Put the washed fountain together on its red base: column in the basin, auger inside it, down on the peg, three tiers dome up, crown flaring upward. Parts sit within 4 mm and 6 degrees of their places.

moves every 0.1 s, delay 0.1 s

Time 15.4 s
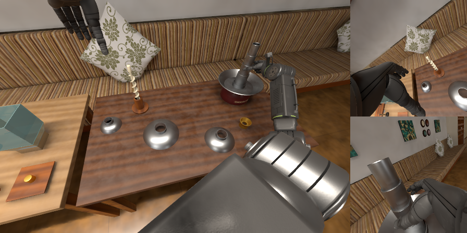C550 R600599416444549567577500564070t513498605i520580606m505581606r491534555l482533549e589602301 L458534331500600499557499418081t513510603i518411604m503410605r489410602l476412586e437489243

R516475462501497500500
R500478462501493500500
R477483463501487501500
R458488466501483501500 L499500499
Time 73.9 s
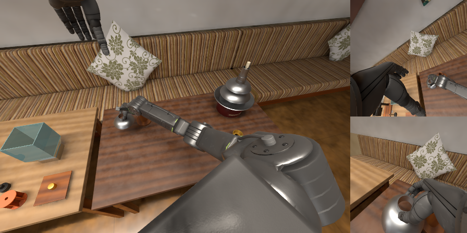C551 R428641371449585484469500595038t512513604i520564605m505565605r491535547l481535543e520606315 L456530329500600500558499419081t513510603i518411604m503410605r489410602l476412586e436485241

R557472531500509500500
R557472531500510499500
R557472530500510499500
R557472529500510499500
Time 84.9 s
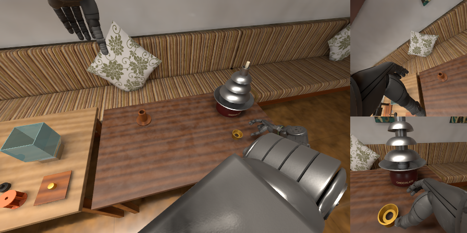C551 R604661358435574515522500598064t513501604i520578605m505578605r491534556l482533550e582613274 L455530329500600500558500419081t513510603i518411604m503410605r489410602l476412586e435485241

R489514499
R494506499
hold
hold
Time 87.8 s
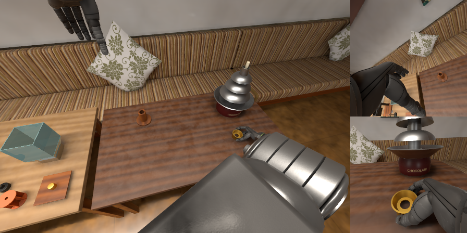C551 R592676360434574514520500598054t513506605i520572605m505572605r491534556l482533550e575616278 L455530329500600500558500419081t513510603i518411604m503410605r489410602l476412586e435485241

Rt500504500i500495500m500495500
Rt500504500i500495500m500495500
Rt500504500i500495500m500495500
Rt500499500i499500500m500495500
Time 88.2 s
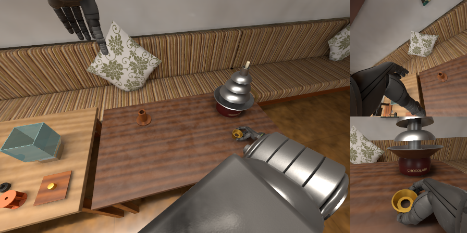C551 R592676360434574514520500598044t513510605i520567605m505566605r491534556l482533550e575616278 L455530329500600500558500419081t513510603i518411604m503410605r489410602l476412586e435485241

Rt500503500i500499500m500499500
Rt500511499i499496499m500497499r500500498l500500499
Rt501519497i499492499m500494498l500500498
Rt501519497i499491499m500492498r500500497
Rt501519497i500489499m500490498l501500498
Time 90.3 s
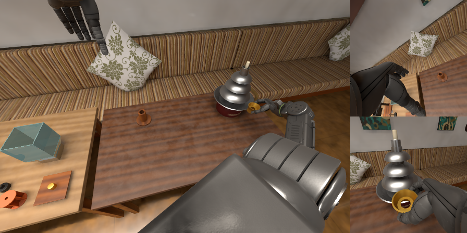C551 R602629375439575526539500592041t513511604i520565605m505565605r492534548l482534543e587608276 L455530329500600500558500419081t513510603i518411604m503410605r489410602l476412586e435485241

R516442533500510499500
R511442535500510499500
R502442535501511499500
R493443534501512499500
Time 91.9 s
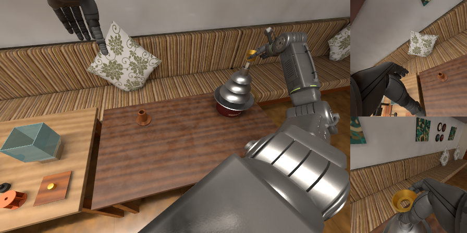C551 R595582418452576544568500573041t514511604i520565605m505564605r492535547l482535542e595576310 L455530329500600500558500419081t513510603i518411604m503410605r489410602l476412586e435485240

hold
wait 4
R499508497501500500500t500519497r499501500
R499516496502500500500
R499522496
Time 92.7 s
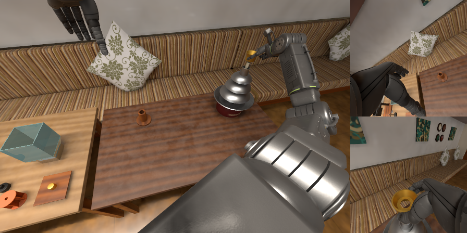C551 R595584418452576545568500573041t514511604i520565605m505564605r491536547l482535542e594576310 L455530329500600500558500419081t513510603i518411604m503410605r489410602l476412586e435485240

R499522497
R499520498
R499517498
R500515498
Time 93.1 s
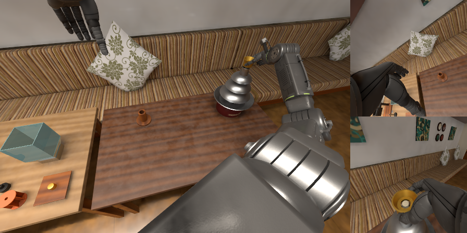C551 R594592417452575546568499573041t513511604i520565605m505564605r491536547l482535542e593582307 L455530329500600500558500419081t513510603i518411604m503410605r489410602l476412586e435485240

R500514498
R500512498
R499510498
R499506498
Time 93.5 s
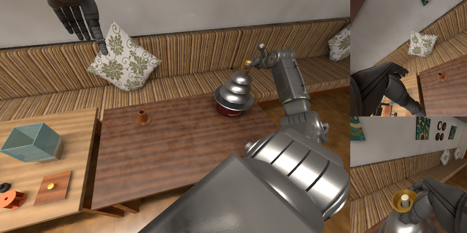C551 R594597417452575546568499573041t513511604i520565605m505564605r491536547l482535542e593584307 L455530329500600500558500419081t513510603i518411604m503410605r489410602l476412586e435485240

hold
hold
Rt501515498i499493499m500493498
R500499498t500505500i499497500m500498500
Rt500499500i500501500m500501500
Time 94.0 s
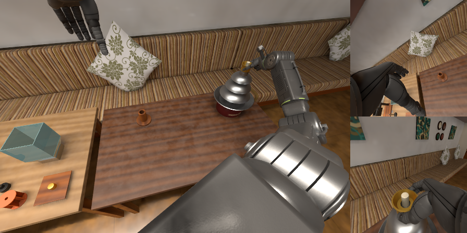C551 R594597418452575546568499573041t514511605i520565605m505564605r491536547l482535542e592584307 L455530329500600500558500419081t513510603i518411604m503410605r489410602l476412586e435485241

Ri500501500m500501500
Rt499498500i500502500m500502500
Rt499498500i500502500m500502500
Rt499495500i500506500m500506500r500499501l500500501
Rt499492500i500510500m500511500r500498503
Rt499494500m500509500r500499505l500499503
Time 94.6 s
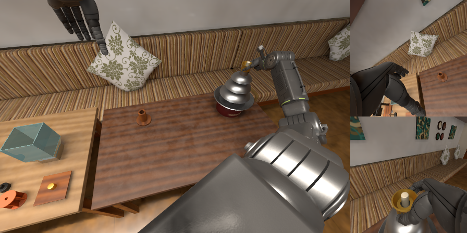C551 R594597417452575546568499573052t513506605i520571606m506570606r491535548l481535543e592584307 L455530329500600500558500419081t513510603i518411604m503410605r489410602l476412586e435485241

R501496497t500499500i500502500m500503500l501498505
R505489493t500496500i500504500m500505500r500500502
R511480487t500491500i500509500m500509500r500500502l500500503
R519468480l500500501
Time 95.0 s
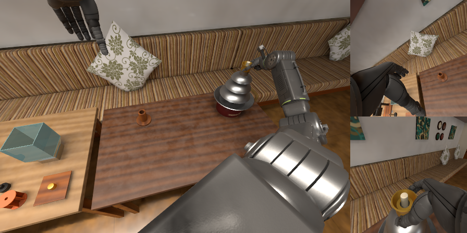C551 R595597417452575546568499573063t513502605i520577606m506577606r491534552l482533547e593584306 L455530329500600500558500419081t513510603i518411604m503410605r489410602l476412586e435485240

R527463474r500500502l500500501
R537467472
R546477472r500500502l501500501
R553491475
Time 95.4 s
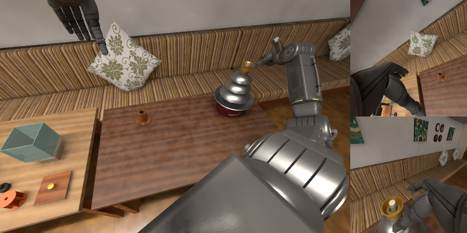C551 R603586410452575546568499573080t513493604i520586605m506585606r491534554l482533549e596583303 L455530329500600500558499419081t513510603i518411604m503410605r489410602l476412586e435485240

R554502478e507494494
R545506484l500500501e505494496
R532506488e504494498
R518504493
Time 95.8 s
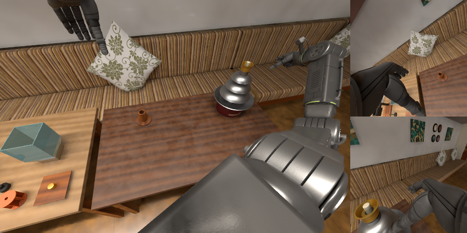C551 R622585402452575546568499573080t513493604i520586605m506585606r491534555l482533550e598581301 L455530329500600500558500419081t513510603i518411604m503410605r489410602l476412586e435485241

hold
hold
R500499498
hold
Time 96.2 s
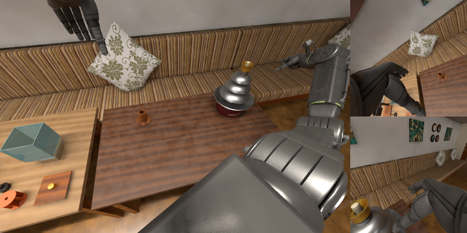C551 R625586402452575546568499573080t513493604i520586605m506585606r491534555l482533550e598581301 L455530329500600500558500419081t513510603i518411604m503410605r489410602l476412586e435485241

hold
hold
hold
hold
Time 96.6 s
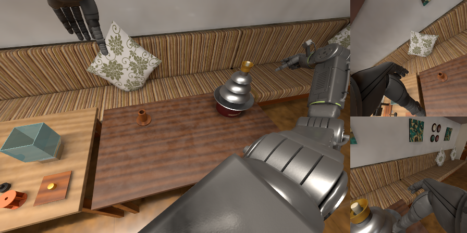C551 R625586401452575546568499573080t513493604i520586605m506585606r491534555l482533550e598581301 L455530329500600500558500419081t513510603i518411604m503410605r489410602l476412586e435485241

hold
hold
hold
hold
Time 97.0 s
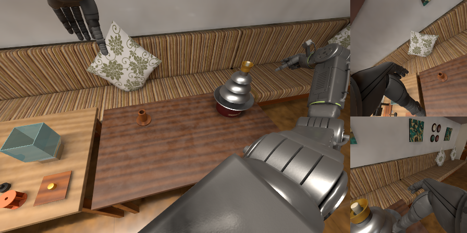C551 R625586401452575546568499573080t513493604i520586605m506585606r491534555l482533550e598581301 L455530329500600500558500419081t513510603i518411604m503410605r489410602l476412586e435485241

done
